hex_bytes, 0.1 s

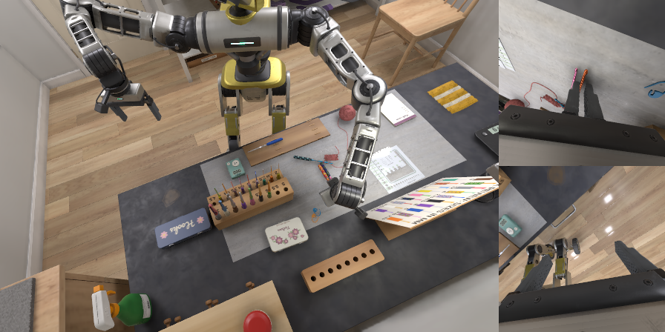R -419 581 525, 0 100 0, -100 0 6, 110. L 218 816 337, 8 88 46, -89 27 -37, 10. Base. Camera 835, -9 87 48, 99 10 0

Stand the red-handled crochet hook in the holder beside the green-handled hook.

8008008008008008000008017F880C74480785AE91800800800
